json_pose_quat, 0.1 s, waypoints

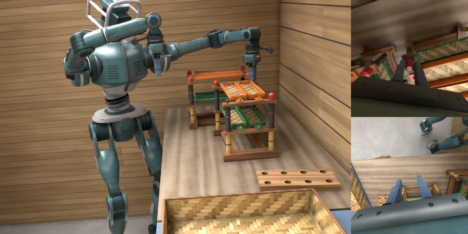R 441 40 1183, 0 -1 -100, -95 30 0, 37. L 435 534 1075, 1 1 -100, 59 -80 0, 23. Base. Camera 1828 -534 1478, -86 40 -31, 44 90 -8
{"right": {"position": [0.441, 0.040, 1.183], "rotation": [0.001, 0.592, -0.806, 0.003], "gripper": 0.037}, "left": {"position": [0.435, 0.534, 1.075], "rotation": [0.002, -0.950, -0.313, -0.003], "gripper": 0.023}, "base": [0.000, 0.000, 0.000]}

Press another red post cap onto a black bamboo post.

{"right": {"position": [0.441, 0.041, 1.183], "rotation": [0.000, 0.594, -0.804, -0.001]}, "left": {"position": [0.435, 0.534, 1.069], "rotation": [0.001, -0.950, -0.313, 0.000], "gripper": 0.000}}
